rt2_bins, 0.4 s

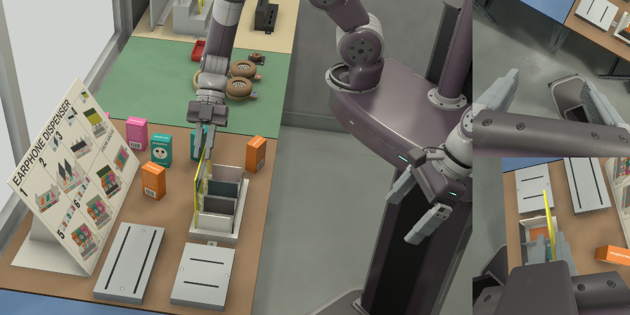R 412 -314 1005, 48 46 -74, 70 -72 0, 16. L 327 203 1164, 38 -21 -90, -48 -88 0, 94. Base. Camera 1106 651 1958, -50 -60 -63, -79 61 5

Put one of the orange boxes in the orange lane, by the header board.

0 117 114 149 128 129 126 98 128 128 128 128 128 128 0 128 128 128
